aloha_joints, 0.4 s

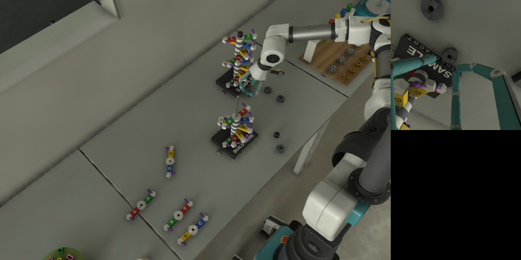R joints 102 66 -111 100 -98 60 117, 587 -317 811, 30 5 -95, -15 99 0, 27, tips 0 -47 199, 6 3 200, -6 4 200. Torso joints 289. Base. Camera 35 449 1936, 42 -35 -84, -70 -71 -6
[1.785, 1.151, -1.933, 1.741, -1.708, 1.046, 2.050, 0.16, 0.000, -0.047, 0.199, 0.006, 0.003, 0.200, -0.006, 0.004, 0.200, 0.289, 0.000, 0.000, 0.000]

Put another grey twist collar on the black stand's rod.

[1.777, 1.148, -1.934, 1.737, -1.714, 1.037, 2.052, 0.15, 0.000, -0.047, 0.199, 0.005, 0.003, 0.199, -0.005, 0.004, 0.200, 0.289, 0.000, 0.000, 0.000]
